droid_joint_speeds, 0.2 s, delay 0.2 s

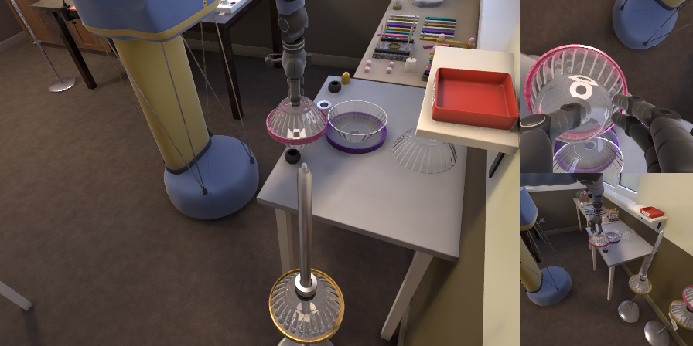R joints 101 38 -117 116 -62 4 49, 650 -142 885, -6 13 -99, -44 89 14, 33, tips 0 -37 176, 15 19 178, -15 19 178. Torso joints 725. Base. Camera 1082 -972 1500, -42 56 -71, 85 51 -10

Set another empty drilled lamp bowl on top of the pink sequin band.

[0.02, 0.00, 0.02, 0.02, -0.02, 0.02, 0.03, 0.69, 0.000, -0.038, 0.000, 0.000, 0.053, 0.000, 0.000, 0.053, 0.000, 0.000, 0.000, 0.000, 0.00]
